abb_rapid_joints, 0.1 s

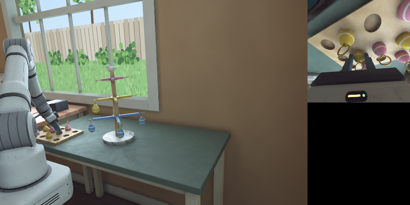R joints -50 47 94 -36 37 100, 508 418 38, 35 -13 -93, 36 93 0, 34. Torso joints 415. Camera -278 -691 487, 84 48 -24, 48 -88 -5
MoveAbsJ [-50.4,47.2,93.9,-35.6,37.1,99.6], vmax, fine, tool0;
g_MoveTo 34.2;
Set_torso [415.2];

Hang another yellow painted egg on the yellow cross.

MoveAbsJ [-50.4,46.6,94.0,-35.1,37.5,99.1], vmax, fine, tool0;
g_MoveTo 28.4;
